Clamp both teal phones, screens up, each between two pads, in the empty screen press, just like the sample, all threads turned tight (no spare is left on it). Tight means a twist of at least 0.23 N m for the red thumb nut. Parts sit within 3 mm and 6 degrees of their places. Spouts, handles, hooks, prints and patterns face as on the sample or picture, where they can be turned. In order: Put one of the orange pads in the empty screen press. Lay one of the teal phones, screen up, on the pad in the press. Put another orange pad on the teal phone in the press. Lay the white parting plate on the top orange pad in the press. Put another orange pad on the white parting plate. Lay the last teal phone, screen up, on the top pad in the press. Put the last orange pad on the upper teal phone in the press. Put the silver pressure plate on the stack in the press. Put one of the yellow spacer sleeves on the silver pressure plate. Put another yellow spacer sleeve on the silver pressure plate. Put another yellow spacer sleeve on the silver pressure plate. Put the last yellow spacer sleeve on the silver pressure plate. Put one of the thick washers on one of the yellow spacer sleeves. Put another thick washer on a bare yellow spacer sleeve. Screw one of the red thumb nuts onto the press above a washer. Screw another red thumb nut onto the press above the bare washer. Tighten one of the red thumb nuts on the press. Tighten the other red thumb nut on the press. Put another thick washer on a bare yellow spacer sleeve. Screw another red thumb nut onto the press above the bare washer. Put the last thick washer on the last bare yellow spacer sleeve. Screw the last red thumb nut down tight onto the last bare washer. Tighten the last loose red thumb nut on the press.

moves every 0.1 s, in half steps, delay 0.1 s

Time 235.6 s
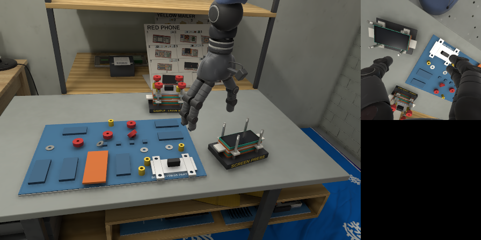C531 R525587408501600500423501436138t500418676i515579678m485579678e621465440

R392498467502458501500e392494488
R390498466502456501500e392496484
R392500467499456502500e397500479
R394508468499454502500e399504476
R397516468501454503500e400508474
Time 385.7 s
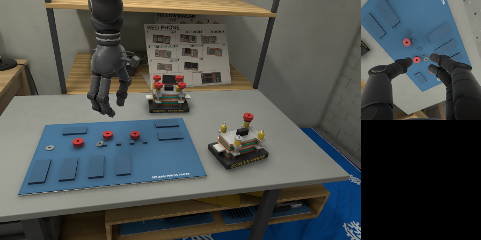C531 R456591416501600500464500407040t500468677i515531679m485530678e557460420

R419566489501440503500
R426566489502448501500
R440556492502460501500e437552474
R454544493501470503500e454548484
R471528495501482503500e472540493
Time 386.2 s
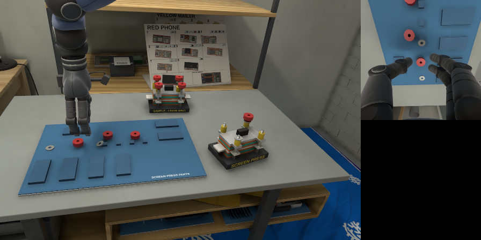C531 R435608413501600500515499401040t500468677i515531679m485530678e534470410

R484516496502490501500e484534500
R493506496e494528506
Re498524508
hold
R499498497
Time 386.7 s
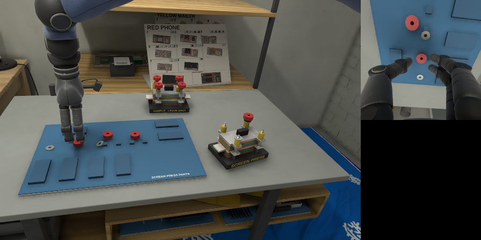C531 R431613413501600500524500403040t500468677i515531679m485530678e531477410

hold
hold
hold
R499508497
R499520497
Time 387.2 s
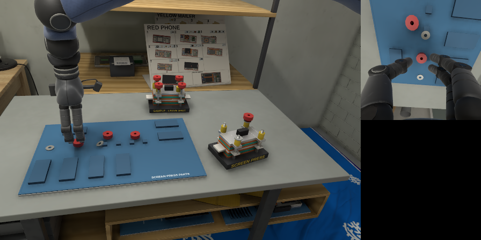C531 R431613413500600500524500403040t500468677i515531679m485530678e531477410

R497530496
R499530497
R499524497
R501514498
R501504498
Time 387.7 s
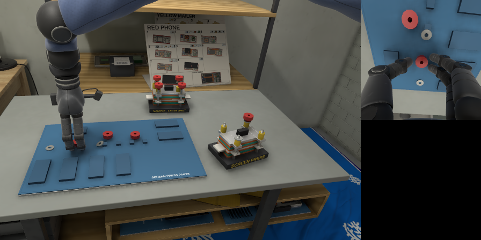C531 R430620413501600500524500403040t500468677i515531679m485530678e529482410

R501500498
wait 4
R499498497
hold
hold
hold
Rt500505500i500494500m500494500
hold
Rt500505500i500494500m500494500
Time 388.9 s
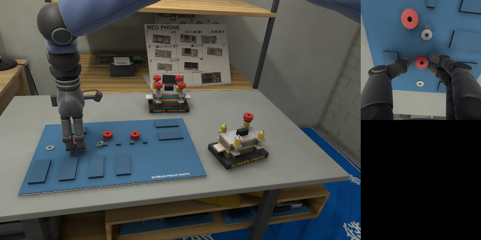C531 R430621413500600500524500403038t500469677i515529678m485529678e529483411

Rt500505500i500494500m500494500
Rt500505500i500494500m500494500
Rt500505500i500494500m500494500
Rt500501499i500498499m500498499
Rt500506498i500496498m500496498
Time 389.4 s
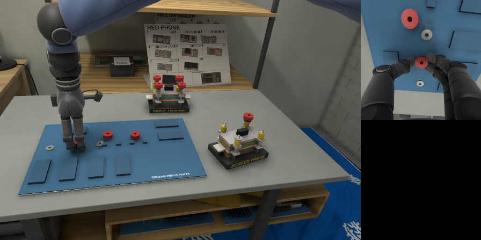C531 R430621413500600500524500403023t500475677i515521679m485521679e529483411

Rt500510496i500493497m500493497
Rt500513496i500491497m500491497
Rt500512496
Ri500491497m500491497
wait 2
R501492498
R501480498
